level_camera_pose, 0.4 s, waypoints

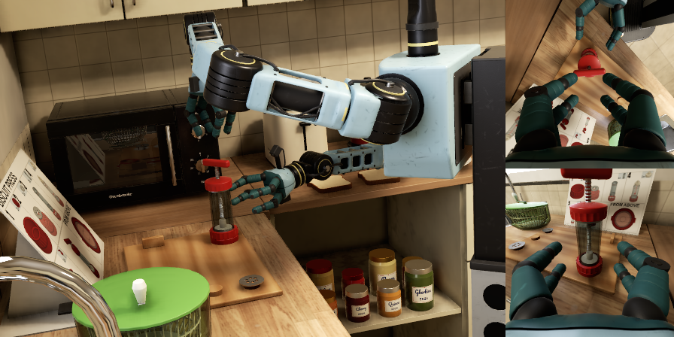R -66 493 1559, -82 13 -56, -57 0 82, 76, tips 19 -46 131, 19 46 131, -19 46 131, -19 -46 131. L -119 313 1520, 1 100 0, 78 0 -63, 34, tips 19 25 131, 19 -25 131, -19 -25 131, -19 25 131. Base. Camera 589, -3 26 96, 100 10 0
R483623640418513444443500582076t500500500i500500500m500500500r500500500 L470578630501600500578500437034t500500500i500500500m500500500r500500500 B500500500

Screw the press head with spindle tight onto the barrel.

R489618644418513444443500582076i500501500m500501500
